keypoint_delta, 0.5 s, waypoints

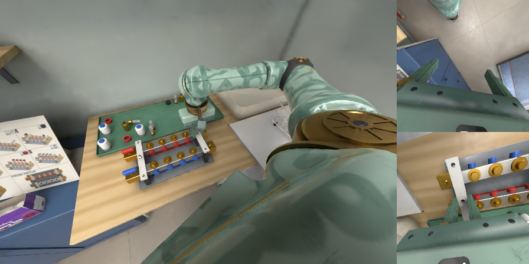R -3 400 331, 2 100 0, -92 2 -39, 22. L -446 287 -273, -1 100 0, -31 0 -95, 110. Base. Head -42 50. Camera 1410, 0 77 64, 100 0 0

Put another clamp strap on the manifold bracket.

R503516506494501494502499497 L500500500 B500500500
